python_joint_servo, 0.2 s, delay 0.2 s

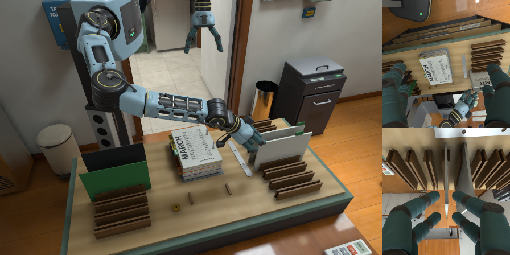R joints 58 61 -73 76 92 -32 -109, 643 -353 171, 64 30 -71, -42 91 0, 17, tips 19 -17 131, 19 16 131, -19 17 131, -19 -16 131. L joints 117 13 -100 95 -64 71 91, 418 -71 372, 5 -23 -97, 97 23 0, 112, tips 19 66 131, 19 -66 131, -19 -66 131, -19 66 131. Torso joints 844. Base. Camera 533 -1002 768, -14 75 -65, 99 17 -2
right.servo_j([1.020, 1.066, -1.271, 1.330, 1.606, -0.561, -1.906])
right.gripper.move(0.017)
right.move_thumb(0.019, -0.017, 0.131)
right.move_index(0.019, 0.016, 0.131)
right.move_middle(-0.019, 0.017, 0.131)
right.move_ring(-0.019, -0.016, 0.131)
left.servo_j([2.048, 0.234, -1.747, 1.658, -1.119, 1.246, 1.593])
left.gripper.move(0.112)
left.move_thumb(0.019, 0.066, 0.131)
left.move_index(0.019, -0.066, 0.131)
left.move_middle(-0.019, -0.066, 0.131)
left.move_ring(-0.019, 0.066, 0.131)
torso.move(0.844)
base.move(0.000, 0.000, 0.000)

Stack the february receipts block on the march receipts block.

right.servo_j([1.014, 0.994, -1.268, 1.240, 1.617, -0.554, -1.945])
right.move_thumb(0.019, -0.016, 0.131)
right.move_index(0.019, 0.017, 0.131)
right.move_middle(-0.019, 0.016, 0.131)
left.servo_j([2.047, 0.234, -1.748, 1.656, -1.119, 1.246, 1.592])
